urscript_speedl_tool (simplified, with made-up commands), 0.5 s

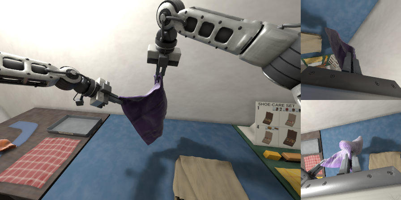R 39 116 427, -8 92 39, 99 10 -4, 8. L -146 227 419, 57 66 49, -16 -50 85, 3. Base. Head -2 28. Camera 1383, 0 47 88, 100 0 0

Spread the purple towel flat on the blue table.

right: speedl(in_tool([0.000, 0.000, 0.000, 0.00, 0.00, 0.00]), a=5)
right: rq_move(236)
left: speedl(in_tool([-0.034, 0.074, -0.101, 0.03, 0.45, 0.31]), a=5)
left: rq_move(255)
set_base([0.000, 0.000, 0.000])
set_head([0.00, 0.00])
